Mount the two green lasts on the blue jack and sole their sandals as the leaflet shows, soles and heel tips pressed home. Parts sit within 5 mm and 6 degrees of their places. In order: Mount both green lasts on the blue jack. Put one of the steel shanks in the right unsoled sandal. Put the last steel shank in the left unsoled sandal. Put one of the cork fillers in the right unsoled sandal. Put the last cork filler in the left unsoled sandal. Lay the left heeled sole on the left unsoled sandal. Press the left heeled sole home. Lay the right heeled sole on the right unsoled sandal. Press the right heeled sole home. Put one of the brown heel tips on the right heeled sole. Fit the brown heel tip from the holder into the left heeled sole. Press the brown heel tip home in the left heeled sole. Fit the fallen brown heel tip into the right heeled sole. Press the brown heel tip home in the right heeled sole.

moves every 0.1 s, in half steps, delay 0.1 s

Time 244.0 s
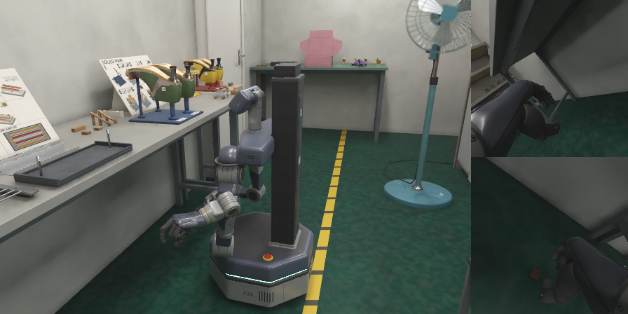C518 R436785758500600500414500551022t516521606i517573608m506544574r490540566l479539560e525710711 L440666516447582479576557530035t515478624i524428625m507428625r490460566l479461560e483705568

R498524502500496500500t500501500i500498500 L500500500
R498548502500494500500t500502500i500497499
R498550502500494500500t501500500i500499500
R498542502500496500500t500501500
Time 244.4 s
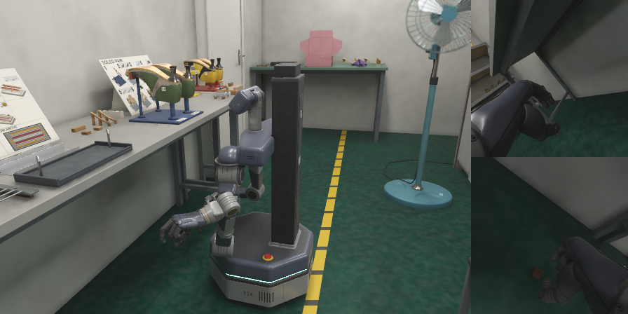C518 R436790758500600500413500549020t516522606i517571608m506544574r490540566l479539560e523709714 L440666516447582479576557530035t515478624i524428625m507428625r490460566l479461560e482705568

R500536502
R500532502500498500500
R500524502
R500520500
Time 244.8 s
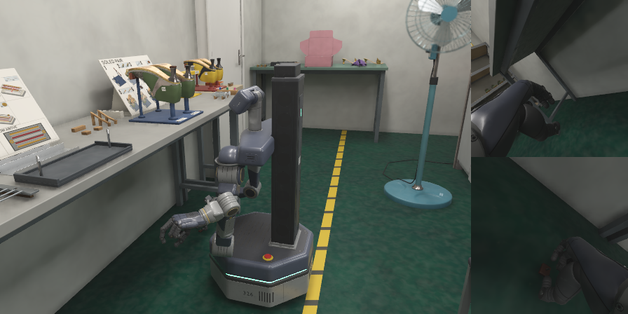C518 R436798759500600500412500547019t517523606i517571608m506544574r490540566l479539560e519708719 L440666516447582479576557530035t515478624i524428625m507428625r490460566l479461560e482705568

hold
hold
hold
R502502500
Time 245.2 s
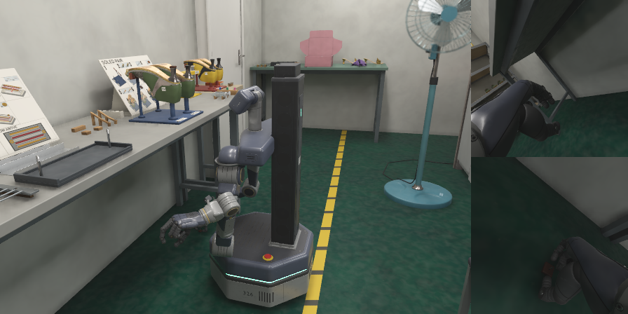C518 R436801759500600500412500547019t517523606i517571608m506544574r490540566l479539560e518707720 L440666516447582479576557530035t515478624i524428625m507428625r490460566l479461560e482705568

hold
R500502500
hold
R500502498
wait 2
Rt501504500i501495500
hold
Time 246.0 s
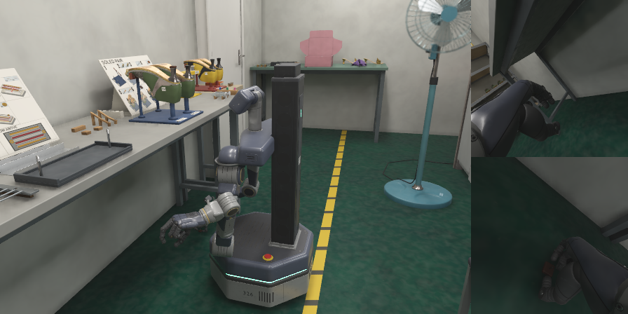C518 R436801759500600500412500547019t517523606i517571607m506544574r490540566l479539560e518707720 L440666516447582479576557530035t515478624i524428625m507428625r490460566l479461560e482705568

Rt501504500
Ri500496501
Rt500502500i500496501
Rt500502500i500495500
